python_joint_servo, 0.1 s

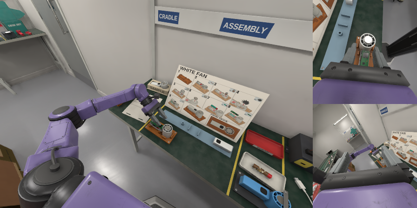R joints 145 108 93 141 131 58 -4, 291 -189 1429, 47 88 -7, 81 -47 -36, 94. L joints 60 60 113 93 98 87 -105, 492 182 1004, -15 -75 -65, -98 20 0, 49. Torso joints 826. Base. Camera 122 36 1543, 63 30 -72, 44 -90 0
right.servo_j([2.537, 1.876, 1.626, 2.459, 2.279, 1.016, -0.076])
right.gripper.move(0.094)
left.servo_j([1.041, 1.043, 1.970, 1.625, 1.711, 1.520, -1.833])
left.gripper.move(0.049)
torso.move(0.826)
base.move(0.000, 0.000, 0.000)

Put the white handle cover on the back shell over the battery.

right.servo_j([2.536, 1.878, 1.624, 2.460, 2.279, 1.016, -0.079])
left.servo_j([1.094, 0.881, 1.955, 1.644, 1.587, 1.456, -1.605])
left.gripper.move(0.054)
